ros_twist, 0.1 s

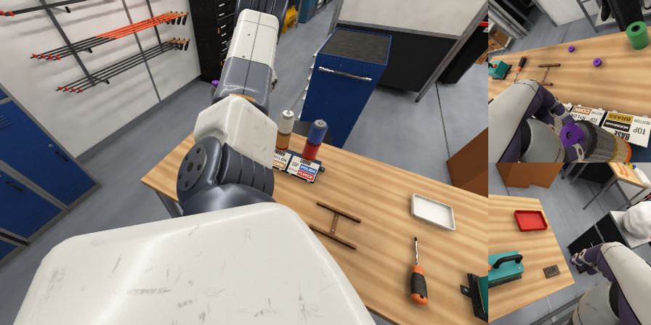R 610 -134 455, 0 0 -100, 100 0 0, 96, tips 15 -12 123, 21 106 124, 4 106 125, -13 107 122, -28 104 102. L 251 718 239, 0 0 -100, -4 100 0, 11, tips 17 -28 124, 15 -66 125, 6 -43 65, -10 -41 58, -21 -41 52. Base. Head 79 49. Camera 65 77 648, 13 64 -76, 98 -20 0

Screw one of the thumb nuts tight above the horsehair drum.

right_twist: {linear: {x: 0.000, y: 0.000, z: 0.000}, angular: {x: 0.00, y: 0.00, z: 0.00}}
right_gripper: {position: 0.096}
right_thumb: {thumb_x: 0.000, thumb_y: 0.000, thumb_z: 0.000}
right_index: {index_x: 0.000, index_y: 0.000, index_z: 0.000}
right_middle: {middle_x: 0.000, middle_y: 0.000, middle_z: 0.000}
right_ring: {ring_x: 0.000, ring_y: 0.000, ring_z: 0.000}
right_little: {little_x: 0.000, little_y: 0.000, little_z: 0.000}
left_twist: {linear: {x: 0.000, y: 0.000, z: 0.000}, angular: {x: 0.00, y: 0.00, z: 0.00}}
left_gripper: {position: 0.000}
left_thumb: {thumb_x: 0.000, thumb_y: 0.000, thumb_z: 0.000}
left_index: {index_x: -0.001, index_y: -0.012, index_z: 0.000}
left_middle: {middle_x: 0.000, middle_y: 0.000, middle_z: -0.009}
left_ring: {ring_x: -0.010, ring_y: -0.007, ring_z: -0.004}
left_little: {little_x: 0.000, little_y: 0.000, little_z: 0.000}
cmd_vel: {linear: {x: 0.000, y: 0.000}, angular: {z: 0.00}}
head: {pan: 0.00, tilt: 0.00}
